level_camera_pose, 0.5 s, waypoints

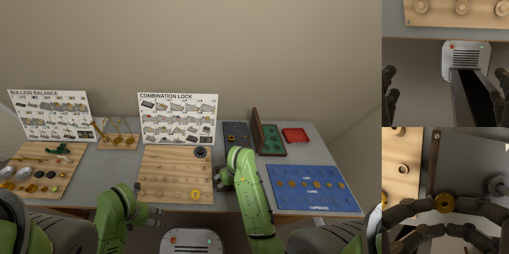R 163 721 229, 0 100 0, 99 0 16, 23, tips 19 -19 131, 18 20 130, -18 7 131, -18 -7 130. L -183 673 88, 0 100 0, 100 0 -2, 126, tips 18 74 147, 18 -74 147, -18 -74 147, -18 74 147. Base. Camera 793, 0 79 61, 100 0 0
R541680307500600500599500516023t500500500i500500500m500500500r500500500 L454668272500600500600500498126t500500500i500500500m500500500r500500500 B500500500

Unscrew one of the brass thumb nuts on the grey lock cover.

R537678309501600500560500420036t500495499i500507500m500517499r500484500
